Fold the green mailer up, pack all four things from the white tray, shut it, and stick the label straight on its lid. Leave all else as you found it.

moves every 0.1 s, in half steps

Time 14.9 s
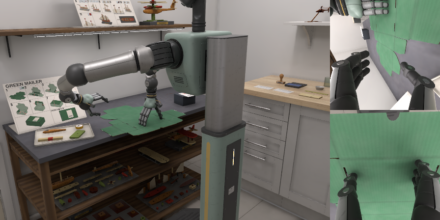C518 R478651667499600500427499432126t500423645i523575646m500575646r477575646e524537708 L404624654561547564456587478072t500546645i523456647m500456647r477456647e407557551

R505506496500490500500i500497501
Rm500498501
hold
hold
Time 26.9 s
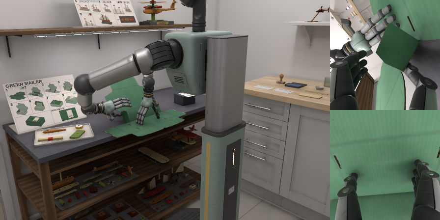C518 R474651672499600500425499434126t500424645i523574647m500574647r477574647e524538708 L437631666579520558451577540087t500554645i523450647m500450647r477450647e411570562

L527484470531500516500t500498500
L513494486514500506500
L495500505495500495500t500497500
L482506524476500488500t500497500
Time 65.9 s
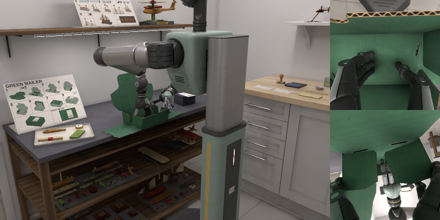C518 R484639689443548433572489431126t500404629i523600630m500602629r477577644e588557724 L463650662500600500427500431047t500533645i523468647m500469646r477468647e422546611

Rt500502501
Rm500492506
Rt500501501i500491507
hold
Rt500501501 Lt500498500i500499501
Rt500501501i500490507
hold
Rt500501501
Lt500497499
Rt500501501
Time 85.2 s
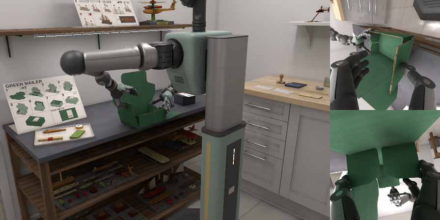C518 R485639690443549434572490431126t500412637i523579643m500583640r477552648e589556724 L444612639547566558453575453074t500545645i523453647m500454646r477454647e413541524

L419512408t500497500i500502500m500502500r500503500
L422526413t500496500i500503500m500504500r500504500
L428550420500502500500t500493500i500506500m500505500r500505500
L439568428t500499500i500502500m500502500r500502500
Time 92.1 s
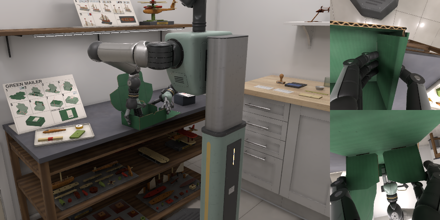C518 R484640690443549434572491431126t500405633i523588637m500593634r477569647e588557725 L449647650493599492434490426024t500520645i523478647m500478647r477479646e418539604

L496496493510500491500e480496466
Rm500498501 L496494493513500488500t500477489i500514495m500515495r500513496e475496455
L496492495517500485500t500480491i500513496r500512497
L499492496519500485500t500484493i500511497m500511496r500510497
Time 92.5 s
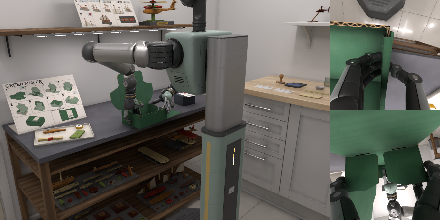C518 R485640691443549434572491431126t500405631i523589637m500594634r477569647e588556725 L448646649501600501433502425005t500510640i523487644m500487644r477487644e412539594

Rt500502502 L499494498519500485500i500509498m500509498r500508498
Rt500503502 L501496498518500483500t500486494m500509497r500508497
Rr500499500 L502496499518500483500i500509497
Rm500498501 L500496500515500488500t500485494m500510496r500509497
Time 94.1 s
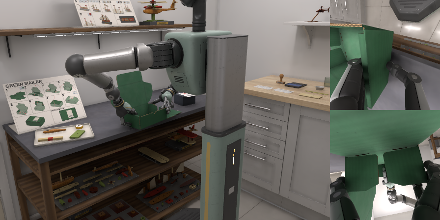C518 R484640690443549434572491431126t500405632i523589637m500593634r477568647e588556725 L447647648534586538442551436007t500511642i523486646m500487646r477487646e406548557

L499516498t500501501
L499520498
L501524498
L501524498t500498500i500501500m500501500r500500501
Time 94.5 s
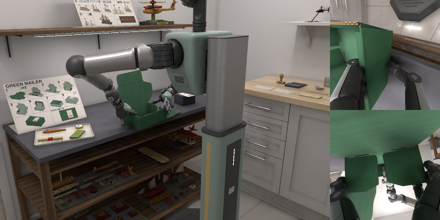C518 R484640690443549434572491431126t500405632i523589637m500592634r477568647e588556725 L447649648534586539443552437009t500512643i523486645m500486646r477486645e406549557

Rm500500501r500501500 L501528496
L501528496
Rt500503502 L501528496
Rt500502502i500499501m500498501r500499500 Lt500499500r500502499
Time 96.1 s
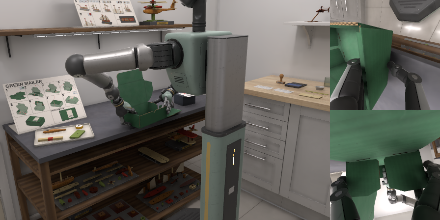C518 R485640690443549434572491431126t500406633i523588637m500592634r477569647e589557725 L447647648534586537442551437010t500514644i523485646m500486646r477486646e406548557

R510500491501506502500t500501500 L499498502502510499500
R511498489501508502500 L499498502502510499500t500495498r500501500
R515498486500510500500 L500498500500510500500t500494498
R513500486500510500500 L500498500500508500500t500497499i500501500m500501500
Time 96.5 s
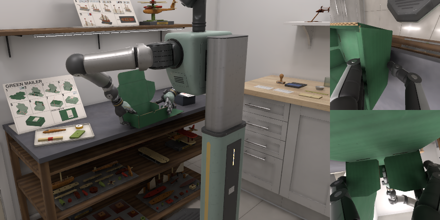C518 R487640688438549438567491426126t500406633i523588637m500592634r477569647e594557724 L446646648537586535437551442010t500513644i523485646m500486646r477486646e406548559

R509500489500508500500 L500500500t500501500i500501500m500501500r500499500
Li500499500m500499500
Lt500501500r500499500
L501498498498500501500t500501500i500498500m500498500r500498500
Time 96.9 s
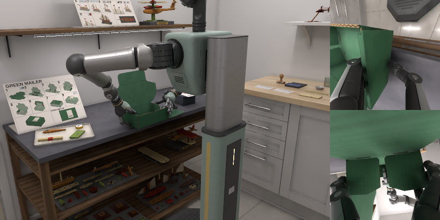C518 R488640687437549440565491424126t500406633i523588637m500592634r477569647e596557723 L446647648538586534436551442013t500515644i523484646m500485646r477485646e406548559

R501498498 L501496498497500503500t500501500i500498500m500498500
L502490501491500511500t500505500i500494500m500494500r500495500
L505484503482500519500t500508500i500493500m500493500r500493500e501470556
L505478505476502527500i500495500e505456586
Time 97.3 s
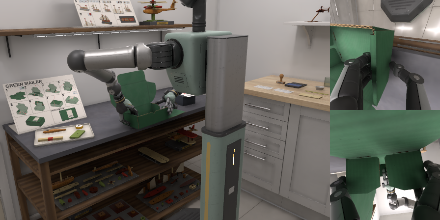C518 R488640687436549440565491424126t500406633i523588637m500592634r477569647e596557723 L446644649529592526432538438023t500520644i523479646m500479646r477480646e406544565

Re496498501 L504474505470502535500t500506500i500497500e515454608
L504478505473500530500r500498500
L503488503486498516500r500499500
R501498498 L499496498t500501501r500499501
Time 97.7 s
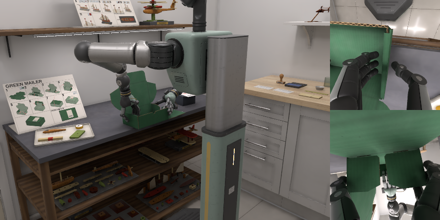C518 R488640687436548440565491424126t500407633i523588637m500592634r477569647e596557723 L447641650512599511427517434029t500524644i523477646m500477646r477477646e408537582

Lr500500501
hold
hold
hold
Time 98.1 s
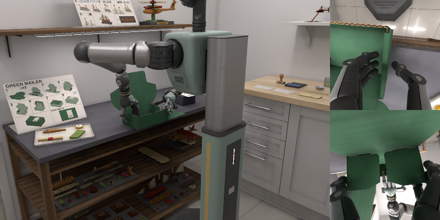C518 R488640687436549440565491424126t500407633i523588637m500592634r477569647e596557723 L446641650513599511427517434030t500525645i523477646m500477646r477477647e408537582

R502500499
hold
R502498499r500519490
hold
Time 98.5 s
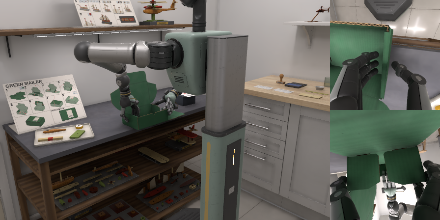C518 R488640687436549440565491424126t500407633i523588637m500592634r477574645e596557723 L446641650513599511427517434030t500525645i523477646m500477646r477477647e408537582

hold
Rt500503503m500495504r500514493
Rm500494504r500514493
Rt500503502m500492505r500516492
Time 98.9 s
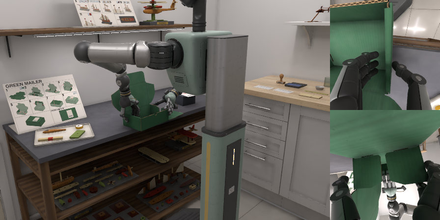C518 R488640687436549440564491424126t500408635i523589637m500595633r477579642e596557723 L446641650513599511427517434030t500525645i523477646m500477646r477477647e408537582

Rm500490506r500516491 Lt500500499
Rm500489507r500517490
Rt500497497i500503498m500492505r500524484 L501482498t500502499i500497500m500497500r500497500
Rt500493494i500508495m500496503r500530479 L501450498t500507499i500494500m500493500r500494500
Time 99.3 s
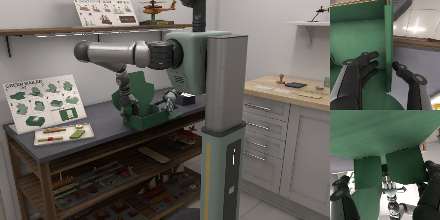C518 R488641687436549440564491424126t500409634i523591636m500595633r477581641e596557723 L447638649513599511427517434033t500527645i523476646m500476647r477476647e408536582

Rt500490491i500512492m500501501r500535473 L500432500t500509499i500492500m500492500r500492500
Rt500489491i500511493m500503500r500535472 L499438498t500508500
Rm500500501r500535468 L507456504499500502500t500506500
R501496496r500531467 L523478515495500505500e514480542
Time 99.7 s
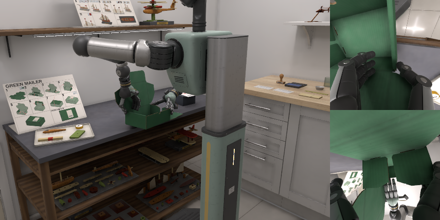C518 R488640687436549440564491424126t500399626i523602628m500610621r477595636e597557723 L447627650511599511427515434050t500537645i523469646m500469647r477469647e408530580

Rt500498498m500489510r500529466 L541492528490500509500t500502500r500501500e528482579
R499496498m500487511r500530463 L563496543487500514500t500493500i500502500m500502500r500503500e548484615
R501490502m500485513r500531462 L570504545487498514500t500487500m500503500
R502476508i500499501m500483514r500532460 L557518534t500480500
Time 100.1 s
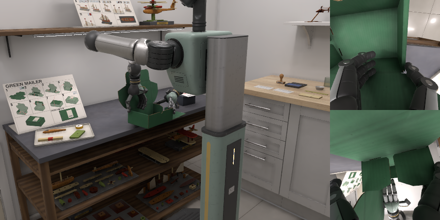C518 R492640689438548438567491426126t500398625i523604627m500611621r477595635e598556723 L456627657500600500427501432069t500557644i523470646m500471647r477472647e416526600

R506464513m500482515 L541542522500500500500
R516456521m500480516r500532461 L529570515
R527456530i500496503m500479516 L522584511
R537464538m500478516 L515578508t500478499
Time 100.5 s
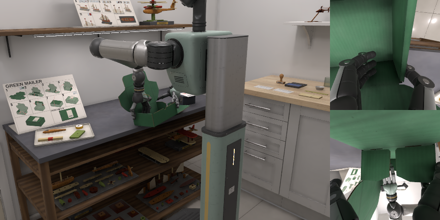C518 R498632696437549439566491425126t500398625i523603628m500606626r477595635e605551722 L460642660501600500427501432053t500542645i523471646m500472647r477472647e420535608

R543476536i500496503m500479514 L509564504e509540516
R545490527i500499500m500489506r500506492 L504544499t500492499r500499500
R546496518i500501499m500508495r500494506 L501528498t500498500i500498500m500497500r500497500
R551498511m500513492r500491509 L499516496
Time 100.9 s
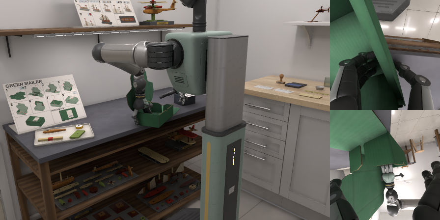C518 R508630702436548440565491424126t500398625i523600630m500593635r477609622e613548719 L461650661501600501427502432043t500532644i523471646m500472646r477472646e421541610

R542498503i500503498m500513492r500491509 L499512496r500496500
R519498501 L499512496i500498501m500496501r500496501
Lr500495501
Li500497501m500495501
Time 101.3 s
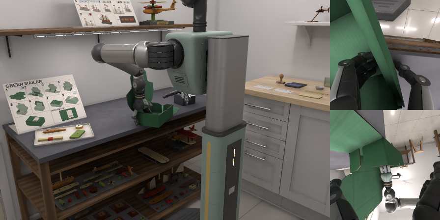C518 R512630702436548440565491424126t500398625i523602628m500602629r477599633e617548717 L461650660502600502427503432043t500532645i523470646m500472646r477472646e421541609

Lr500494501
Li500497502m500494502
Li500497502r500494502
Rt500503503i500497503m500497503r500501498 Lm500494502r500494502
Rt500511510i500488509m500488509r500497502
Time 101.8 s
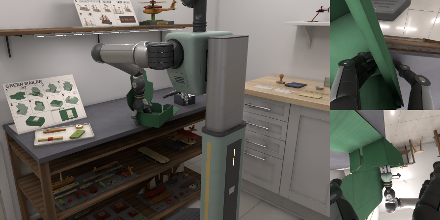C518 R512630702436548440565491424126t500398626i523601630m500601630r477597634e617548718 L461650660502600502427503432044t500532645i523470646m500471646r477470646e421541609

Rt500520517i500479515m500479515r500484510 Li500497502m500493502r500494502
Rt500524518i500477515m500476515r500483510 Lr500494501
Ri500481511m500481511r500487507 Li500496501
Rt500513508 Li500496501m500493501
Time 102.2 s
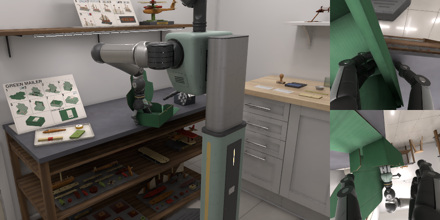C518 R512630702436548440565491424126t500420643i523578645m500577645r477576648e617548718 L461650660502600502427503432045t500532645i523470647m500470647r477468647e421541609

Rt500507503
hold
Ri500499500m500499500 L501510498m500493501
Rr500505497 L503502495500492500500
Rr500505497 L504490493502486499500m500493501r500496501
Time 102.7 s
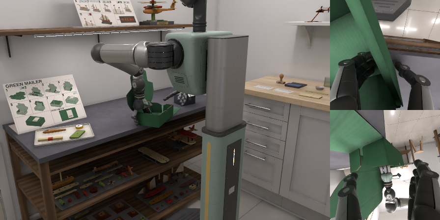C518 R512630702436548440565491424126t500425645i523574647m500574647r477573649e617548718 L461650660503600502428504430048t500532645i523469647m500466647r477466647e420542608

R501498498r500505497 L506480490504482499500r500499500
Rr500505497 L506476486506480498500t500499501i500502500m500501500r500501500
Rr500505497 L512478482505478496500t500496500i500506499m500505499r500506499
Rr500505496 L516482481507476494500t500495500
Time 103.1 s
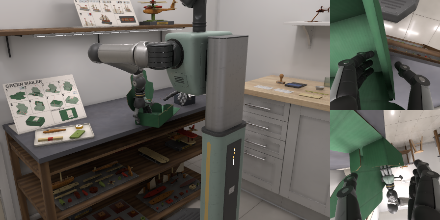C518 R512630702436548440565491424126t500425645i523574647m500574647r477573649e617548717 L463646658504600506439507421050t500532645i523468647m500464647r477466647e418541604

L519484478507474494500t500495500i500506499m500506499r500506499
L521486478507474494500t500495500i500505500m500505500r500505500e488502478
L519488480507476496500t500495500i500505500m500505500r500505500e491502484
L518492483505480496500t500495500i500505500m500505500r500505500e492502488
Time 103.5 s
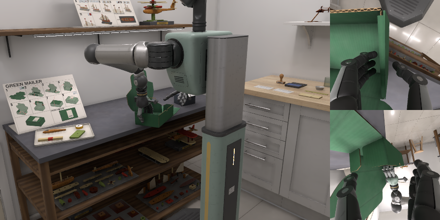C518 R512630702436548440565491424126t500425645i523574647m500574647r477573649e617547717 L467643654506599513456514411038t500526645i523474647m500471647r477473647e415541599

L511496487503488497500t500495500i500505500m500505500r500505500
L504498493t500495500i500505500m500505500r500505500
Lt500495500i500505500m500505500r500505500
Lt500495500i500505500m500505500r500505500
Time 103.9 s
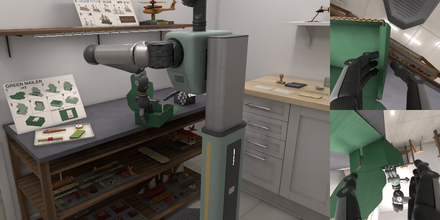C518 R512630702436548440565491424126t500425645i523574647m500574647r477573649e617547718 L469642653506599515461516409027t500521645i523480647m500476647r477478646e414542598

Lt500495500i500505500m500505500r500505500
Lt500495500i500505500m500505500r500505500
Lt500495500i500505500m500505500r500505500
Lt500495500i500505500m500505500r500505500
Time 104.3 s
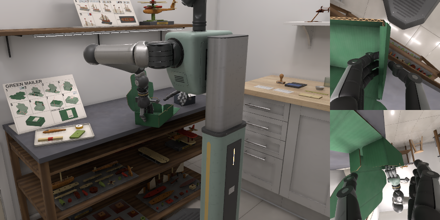C518 R512630702436548440565491424126t500425645i523574647m500574647r477573649e617547718 L469642653506599514461516409016t500516645i523485647m500482647r477484646e414542598

Lt500495500i500505500m500505500r500505500
Lt500495500i500505500m500505500r500505500
Lt500501500i500501500m500505500r500505500
Lt500501500i500500499m500505500r500501500
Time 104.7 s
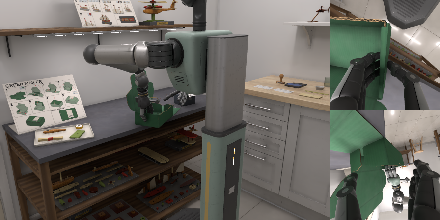C518 R512630702436548440565491424126t500425645i523574647m500574647r477573649e617547718 L469642653506599514461516409008t500513645i523488648m500487647r477488647e414541598

Lm500505500
Lt500497499i500503499m500501500r500502499
Lt500491497i500505499m500502499r500505499
Lt500487495i500508498m500504498r500507498
L499500496t500486494i500508497m500506497r500507497
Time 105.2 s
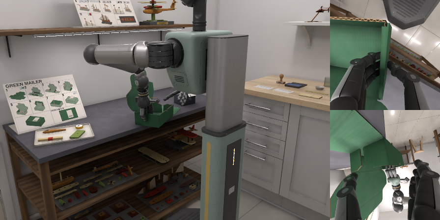C518 R512630702436548440565491424126t500425645i523574647m500574647r477573649e617547718 L469642653506599514461516409006t500512645i523489647m500489647r477489647e414542598

L498498494i500508497m500506497r500507497
hold
hold
hold
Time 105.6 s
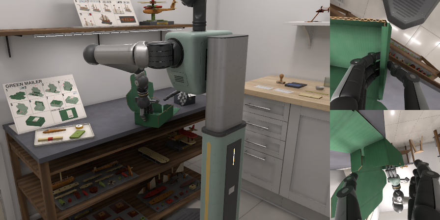C518 R512630702436548440565491424126t500425645i523574647m500574647r477573649e617547718 L469642652506599514461516409005t500512645i523489647m500489646r477489647e414542597

L480498495500510500500
L459498493500520500500
L448500491500524500500
L450500491500524500500
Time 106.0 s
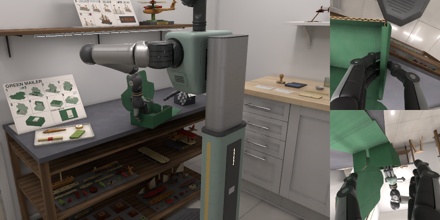C518 R512630702436548440565491424126t500425645i523574647m500574647r477573649e617547718 L460642651508599513448515416005t500512645i523489647m500489646r477489647e412540592

L452498490500524500500
L452498490500524500500
L452498492501524502500
L450498491501524502500
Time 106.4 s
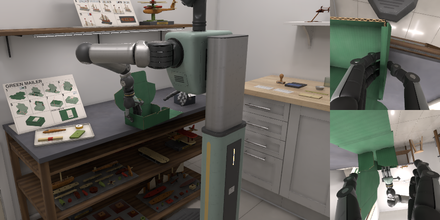C518 R512630702436548440565491424126t500425645i523574647m500574647r477573649e617547718 L450642650510599511434515427005t500512645i523489647m500489646r477490647e409539585

L452498490500524500500e495486481
L456500491502522499500
L474498495502514499500
L491498496
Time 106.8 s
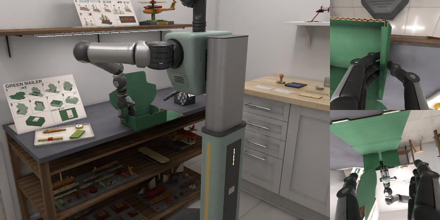C518 R512630702436548440565491424126t500425645i523574647m500574647r477573649e617548717 L442642649512599510425516436005t500512645i523489647m500489646r477489647e408537581

hold
hold
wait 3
L502498499
hold
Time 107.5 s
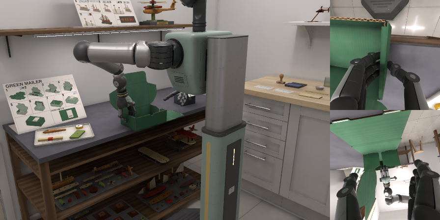C518 R512630702436548440565491424126t500425645i523574647m500574647r477573649e617547717 L442642649512599510425516436005t500512645i523489647m500489646r477489647e408537581

hold
Li500509497
Lt500491496i500507497m500504498r500505498
Lt500497499i500502500m500502500r500502500
Lt500501500i500499500m500499500r500499500
hold
Lt500501500i500499500m500499500r500499500
Li500499500m500499500r500499500
Lt500503500i500497500m500497500r500497500
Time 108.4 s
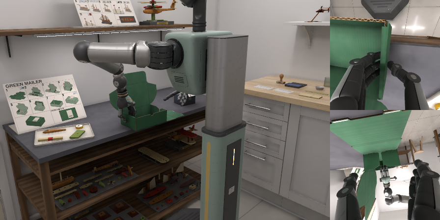C518 R512630702436548440565491424126t500425645i523574647m500574647r477573649e617547717 L442642649512599510425516436009t500514645i523487647m500487647r477487647e408537581

Lt500507500i500492500m500493500r500494500
Lt500512499i500490499m500490500r500491499
Lt500512500i500489500m500488500r500489500
Lt500512500i500489500m500488500r500488500
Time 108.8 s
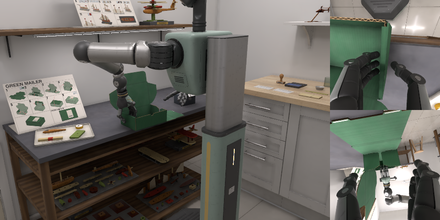C518 R512630702436548440565491424126t500425645i523574647m500574647r477573649e617548717 L442642649512599510425516436030t500524645i523477647m500477647r477478647e408537581

Lt500510500i500490500m500490500r500489500
hold
hold
hold
hold
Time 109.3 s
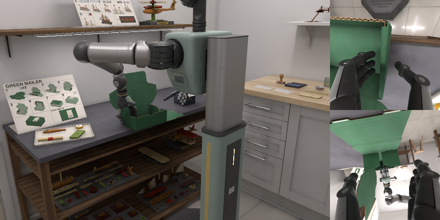C518 R512630702436548440565491424126t500425645i523574647m500574647r477573649e617547717 L442642649512599510425516436046t500533645i523469647m500469647r477469647e408537581

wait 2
L499496498
L499490498499500502500
L501480498497500505500
L501456498494502508500
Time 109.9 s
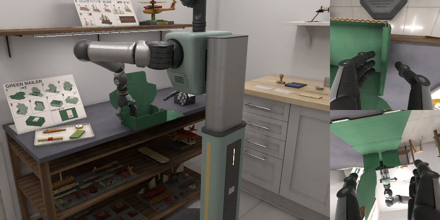C518 R512630702436548440565491424126t500425645i523574647m500574647r477573649e617547717 L442639649510599509424513436046t500533645i523469647m500469647r477469647e408535582

L502432499491502511500
L504428499
L508440498497500503500e508460508
L516460504
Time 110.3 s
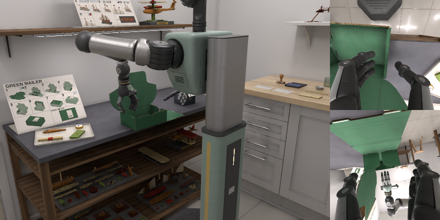C518 R512630702436548440565491424126t500425645i523574647m500574647r477573649e617548717 L443625649505600505424507436046t500533645i523469647m500469647r477469647e410526584

L527478515499500502500
L544494532495500504500
L555500543495500505500
L547510537497500505500
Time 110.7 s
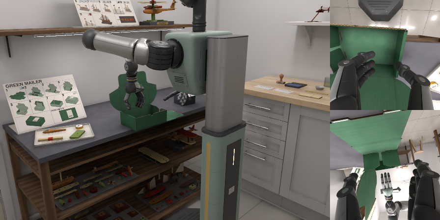C518 R512630702436548440565491424126t500425645i523574647m500574647r477573649e617548717 L453624657502600502423503436046t500533645i523469647m500469647r477469647e415524596

L531522523499500502500
L518554512e513530534
L509584504e510550528
L504590501e508558523
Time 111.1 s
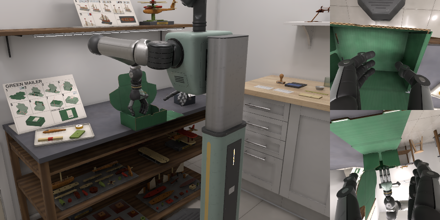C518 R512630702436548440565491424126t500425645i523574647m500574647r477573649e617547717 L457638660501600501423502436046t500533645i523469647m500469647r477469647e419531605

L504580501e507552517
L502560499e508540512
L501538498
L499522498
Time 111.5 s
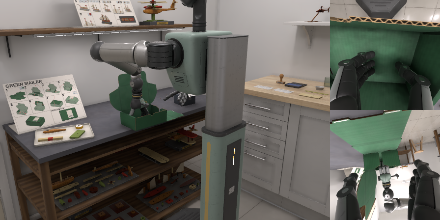C518 R512630702436548440565491424126t500425645i523574647m500574647r477573649e617547717 L457650660501600501423502436046t500533645i523469647m500469647r477469647e420539608

L501516496
hold
L499512496
L499512496
hold
